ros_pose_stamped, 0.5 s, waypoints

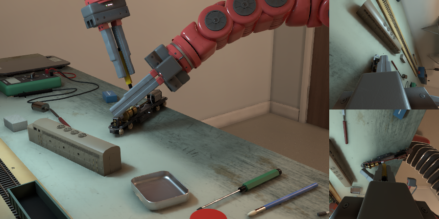R 595 -256 951, -15 27 -95, -99 -10 12, 10. L 655 -185 899, 79 -23 -57, 43 -45 78, 0. Camera 991 447 1140, -54 -78 -32, -82 58 -3
right_pose: {position: {x: 0.5952, y: -0.2558, z: 0.9508}, orientation: {x: -0.725, y: 0.670, z: 0.148, w: 0.052}}
right_gripper: {position: 0.0099}
left_pose: {position: {x: 0.6549, y: -0.1854, z: 0.8994}, orientation: {x: 0.783, y: 0.415, z: 0.334, w: 0.322}}
left_gripper: {position: 0.0000}

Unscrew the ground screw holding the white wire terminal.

right_pose: {position: {x: 0.5943, y: -0.2561, z: 0.9503}, orientation: {x: -0.693, y: 0.703, z: 0.151, w: 0.046}}
right_gripper: {position: 0.0005}
left_pose: {position: {x: 0.6546, y: -0.1853, z: 0.8970}, orientation: {x: 0.784, y: 0.415, z: 0.332, w: 0.320}}
